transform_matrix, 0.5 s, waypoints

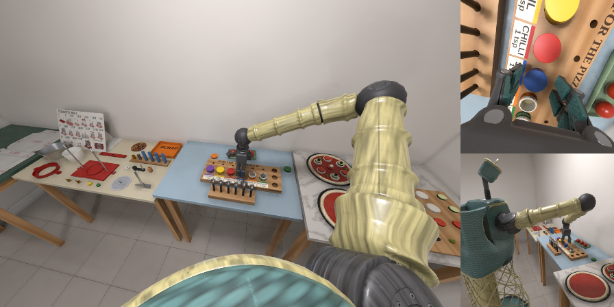R 659 -343 81, 1 0 -100, 82 -57 1, 62. Base. Head -24 41. Camera 127 -35 740, 69 -31 -66, -41 -91 0
matrix: 0.567 0.824 0.006 0.659 0.824 -0.567 -0.002 -0.343 0.002 0.007 -1.000 0.081; gripper: 0.062
base: 0.000 0.000 0.000
head: -0.420 0.720

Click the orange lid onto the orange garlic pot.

matrix: 0.567 0.824 0.006 0.744 0.824 -0.567 -0.001 -0.316 0.002 0.005 -1.000 0.093
base: 0.000 0.000 0.001
head: -0.419 0.720
